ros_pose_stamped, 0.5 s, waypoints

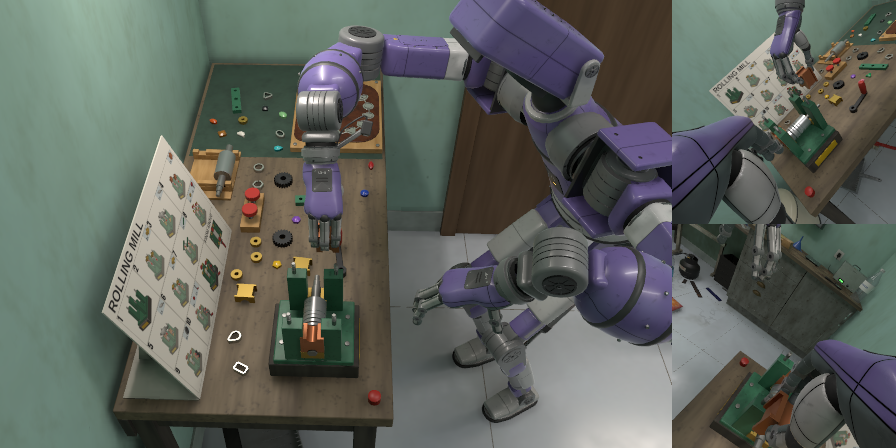R 565 49 236, -1 0 -100, 34 94 0, 28, tips 16 26 124, 20 68 125, 4 68 125, -13 67 122. L 448 310 272, 0 0 -100, -77 64 0, 96, tips 15 12 123, 21 -106 124, 4 -106 125, -13 -107 122. Base. Camera 814 759 1095, -23 -63 -74, -94 35 -1
right_pose: {position: {x: 0.5650, y: 0.0485, z: 0.2359}, orientation: {x: -0.171, y: -0.985, z: 0.000, w: 0.005}}
right_gripper: {position: 0.0277}
right_thumb: {thumb_x: 0.0158, thumb_y: 0.0255, thumb_z: 0.1239}
right_index: {index_x: 0.0203, index_y: 0.0682, index_z: 0.1254}
right_middle: {middle_x: 0.0036, middle_y: 0.0682, middle_z: 0.1248}
right_ring: {ring_x: -0.0127, ring_y: 0.0670, ring_z: 0.1219}
left_pose: {position: {x: 0.4480, y: 0.3102, z: 0.2720}, orientation: {x: 0.426, y: -0.905, z: -0.001, w: 0.001}}
left_gripper: {position: 0.0960}
left_thumb: {thumb_x: 0.0150, thumb_y: 0.0120, thumb_z: 0.1231}
left_index: {index_x: 0.0211, index_y: -0.1057, index_z: 0.1242}
left_middle: {middle_x: 0.0040, middle_y: -0.1062, middle_z: 0.1253}
left_ring: {ring_x: -0.0125, ring_y: -0.1069, ring_z: 0.1215}
base: {forward: 0.0000, left: 0.0000, turn_left: 0.000}

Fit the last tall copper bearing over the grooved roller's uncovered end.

right_pose: {position: {x: 0.6003, y: 0.0764, z: 0.2111}, orientation: {x: -0.163, y: -0.987, z: 0.000, w: 0.000}}
right_gripper: {position: 0.0131}
right_thumb: {thumb_x: 0.0158, thumb_y: 0.0515, thumb_z: 0.1159}
right_index: {index_x: 0.0200, index_y: 0.0518, index_z: 0.1207}
right_middle: {middle_x: 0.0039, middle_y: 0.0631, middle_z: 0.1233}
right_ring: {ring_x: -0.0119, ring_y: 0.0616, ring_z: 0.1203}
left_pose: {position: {x: 0.4479, y: 0.3099, z: 0.2723}, orientation: {x: 0.425, y: -0.905, z: 0.000, w: 0.001}}
base: {forward: 0.0001, left: 0.0000, turn_left: 0.000}
